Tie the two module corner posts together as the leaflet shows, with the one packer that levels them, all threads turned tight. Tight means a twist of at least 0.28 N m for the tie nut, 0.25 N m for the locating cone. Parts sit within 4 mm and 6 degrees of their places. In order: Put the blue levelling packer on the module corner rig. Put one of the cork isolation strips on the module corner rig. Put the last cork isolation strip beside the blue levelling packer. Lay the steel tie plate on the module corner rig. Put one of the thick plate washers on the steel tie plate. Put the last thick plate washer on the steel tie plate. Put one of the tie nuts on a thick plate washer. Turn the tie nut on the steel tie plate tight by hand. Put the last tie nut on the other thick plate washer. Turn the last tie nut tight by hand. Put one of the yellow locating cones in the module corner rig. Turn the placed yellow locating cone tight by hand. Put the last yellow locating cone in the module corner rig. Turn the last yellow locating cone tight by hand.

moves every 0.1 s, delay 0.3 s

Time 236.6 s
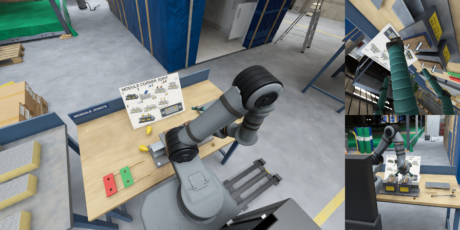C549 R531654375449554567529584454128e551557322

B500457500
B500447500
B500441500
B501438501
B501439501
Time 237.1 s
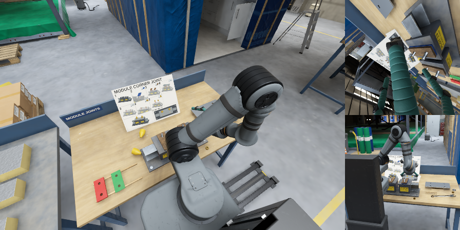C549 R531654375449554567529584454128e549557321

B499441500
B499446500
B501454500
B501465500
R497500500 B500477500
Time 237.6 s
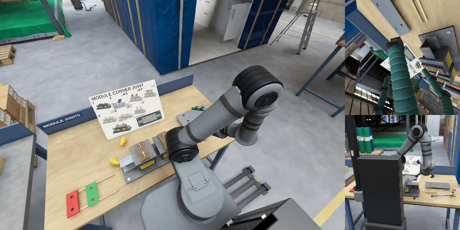C549 R531654375449554567529584454128e548557320

B500490500
hold
hold
hold
hold
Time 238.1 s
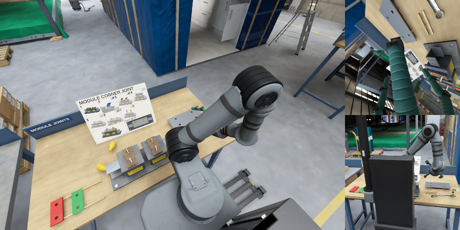C549 R531654375448554567528584454128e550557322

hold
hold
hold
R498504505499495499500
R496508510499490497500
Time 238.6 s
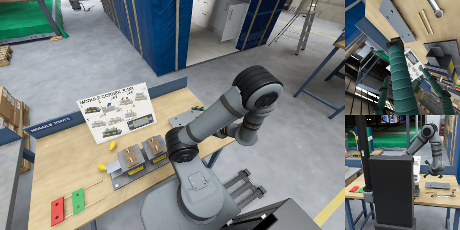C549 R531654375449554567529584454128e551557322

R494511514499486496500
R493513515498484496500
R494513515498484495500
R494513515498484495500
R494514515498484495500
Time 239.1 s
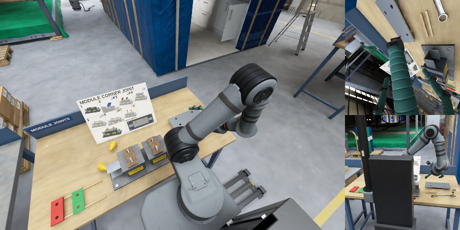C549 R529658379440557556540582458128e552559328

R494514516499484494500
R494514516499485494500
R494514516499485493500
R494514516499484493500
R494514516499484493500
